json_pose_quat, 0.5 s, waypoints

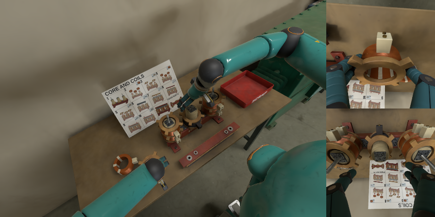R 505 -6 242, 39 0 -92, -1 100 -1, 111, tips 0 -65 145, 12 63 147, -12 64 147. L 408 291 74, 36 1 -93, 0 100 1, 85, tips 0 53 145, 12 -47 146, -12 -50 147. Base. Camera 153 271 755, 60 -22 -77, -52 -84 -16
{"right": {"position": [0.505, -0.006, 0.242], "rotation": [0.196, -0.007, 0.980, -0.004], "gripper": 0.111, "thumb": [0.000, -0.065, 0.145], "index": [0.012, 0.063, 0.147], "middle": [-0.012, 0.064, 0.147]}, "left": {"position": [0.408, 0.291, 0.074], "rotation": [0.185, 0.000, 0.983, 0.004], "gripper": 0.085, "thumb": [0.000, 0.053, 0.145], "index": [0.012, -0.047, 0.146], "middle": [-0.012, -0.050, 0.147]}, "base": [0.000, 0.000, 0.000]}

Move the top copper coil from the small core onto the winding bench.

{"right": {"position": [0.505, -0.007, 0.242], "rotation": [0.192, -0.007, 0.981, -0.005], "gripper": 0.112, "middle": [-0.012, 0.065, 0.147]}, "left": {"position": [0.406, 0.291, 0.028], "rotation": [0.186, 0.001, 0.983, 0.007], "gripper": 0.070, "thumb": [0.000, 0.012, 0.138], "index": [0.012, -0.015, 0.141], "middle": [-0.012, -0.017, 0.142]}}
